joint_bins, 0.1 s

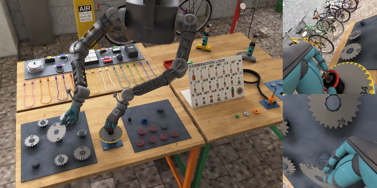R joints 41 42 -56 76 19 -56 -113, 689 -406 102, 89 -42 -19, -17 8 -98, 0, tips 15 41 124, 23 54 125, 5 53 124, -10 43 56. L joints 62 1 -83 56 23 -41 57, 676 -111 114, 21 -11 -97, -91 34 -24, 23, tips 16 -21 106, 17 -73 108, 6 -45 62, -10 -44 56. Torso joints 459. Base. Camera 1690 255 1303, -74 -14 -65, -20 98 2

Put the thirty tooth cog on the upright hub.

128 128 128 128 128 128 128 0 128 128 128 128 128 128 128 128 128 128 128 128 128 127 128 126 128 129 127 21 128 128 128 128 128 128 128 128 128 128 128 128 128 128 128 128
